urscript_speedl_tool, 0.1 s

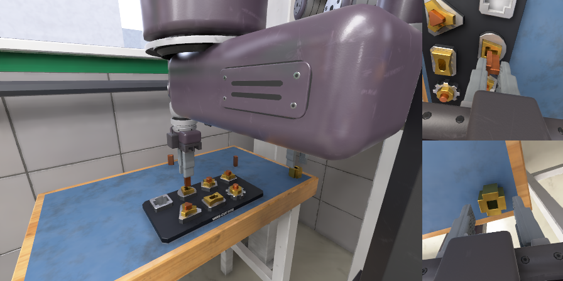R 303 278 632, 0 100 0, 89 0 45, 54. L -73 242 497, -1 100 0, -55 -1 83, 18. Base. Camera 1134, 0 29 96, 100 1 0

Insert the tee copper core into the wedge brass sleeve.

speedl(in_tool([0.004, 0.001, 0.002, 0.00, 0.00, 0.00]), a=5) # right
rq_move(110) # right
speedl(in_tool([0.007, 0.000, 0.003, 0.00, 0.00, 0.00]), a=5) # left
rq_move(254) # left
set_base([0.000, 0.000, 0.00])
